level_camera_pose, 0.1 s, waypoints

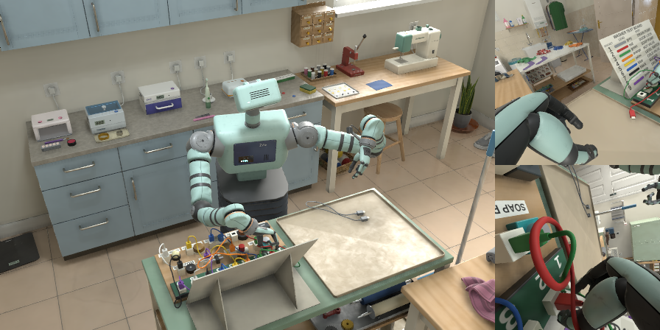R 58 1251 1325, 27 86 -43, 90 -7 42, 16, tips 13 19 104, 13 59 105, 5 37 61. L 382 1077 1566, -50 86 -8, -16 0 99, 16, tips 13 -19 105, 12 -59 105, 5 -36 62. Base. Camera 1320, -1 55 84, 100 2 0
R514813581527586457590493542016t500500500i500500500m500500500 L595769642450586492484500599016t500500500i500500500m500500500 B500500500

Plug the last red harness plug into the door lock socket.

R514813581526586457591493542017t500499500m500500501 L595769642451587492484500599015t499500500m500500499
